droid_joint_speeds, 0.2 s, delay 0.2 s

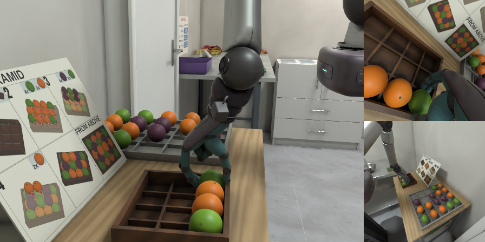R joints -18 57 28 114 86 -43 -55, 380 215 888, -28 -12 -95, 95 -16 -26, 50, tips 15 14 125, 24 79 126, 6 79 126, -10 43 56, -22 42 50. Torso joints 830. Base. Camera 306 929 1205, 18 -95 -27, -98 -19 1

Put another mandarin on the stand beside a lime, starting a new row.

[0.00, 0.00, 0.00, 0.00, 0.00, 0.00, 0.00, 0.38, 0.000, 0.008, 0.000, 0.000, 0.000, 0.000, 0.000, -0.008, 0.000, 0.000, -0.003, 0.019, 0.005, -0.003, 0.009, 0.000, 0.000, 0.000, 0.00]
